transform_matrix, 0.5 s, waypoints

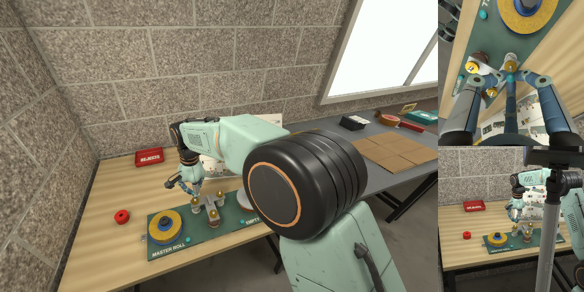R 484 270 115, -1 0 -100, 95 31 -1, 8, tips 0 -14 146, 11 7 146, -7 5 145. Base. Camera 65 205 619, 81 -5 -58, -6 -100 0
matrix: -0.312 0.950 -0.006 0.484 0.950 0.312 -0.003 0.270 -0.001 -0.007 -1.000 0.115; gripper: 0.008; thumb: 0.000 -0.014 0.146; index: 0.011 0.007 0.146; middle: -0.007 0.005 0.145
base: 0.000 0.000 0.000

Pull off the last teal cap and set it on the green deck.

matrix: -0.312 0.950 -0.006 0.494 0.950 0.312 -0.004 0.304 -0.001 -0.007 -1.000 0.114; gripper: 0.000; thumb: 0.000 0.002 0.138; index: -0.003 -0.009 0.135; middle: 0.003 -0.005 0.137
